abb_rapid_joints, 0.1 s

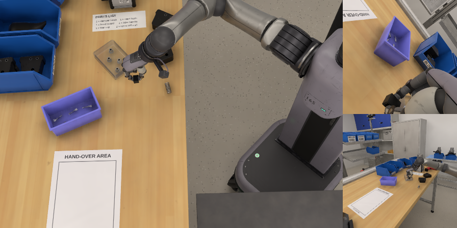R joints 150 99 51 109 60 90 -129, 425 -463 83, 0 1 -100, 73 -69 -1, 3, tips 13 28 104, 14 49 105, 6 38 53, -9 36 47. Torso joints 755. Camera 823 156 1278, -29 -34 -90, -70 72 -5
MoveAbsJ [150.2,98.6,50.9,108.9,59.6,89.7,-129.2], vmax, fine, tool0;
g_MoveTo 2.6;
Set_thumb [12.5,28.0,104.1];
Set_index [13.6,48.6,105.4];
Set_middle [5.5,37.7,53.0];
Set_ring [-8.6,35.9,47.4];
Set_torso [754.5];

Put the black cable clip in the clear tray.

MoveAbsJ [150.2,103.4,55.6,100.8,56.6,88.9,-140.3], vmax, fine, tool0;
g_MoveTo 0.0;
Set_thumb [13.6,39.9,100.8];
Set_index [15.1,37.7,101.9];
Set_middle [5.5,37.8,52.9];
Set_ring [-8.6,35.2,47.8];
